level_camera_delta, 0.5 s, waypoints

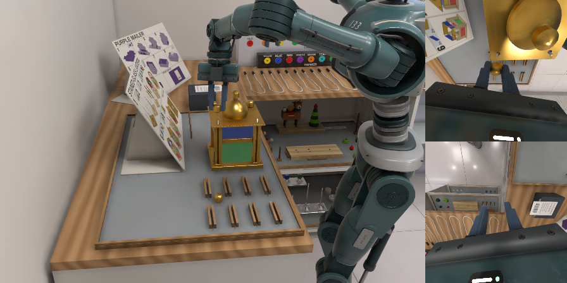R 223 380 1533, 0 100 0, -94 0 -34, 34. L 11 446 1076, -4 98 -21, 98 0 -19, 23. Base. Camera 665, 0 46 89, 100 1 0

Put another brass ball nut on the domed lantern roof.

R500500500 L502519503500497499494 B500500500
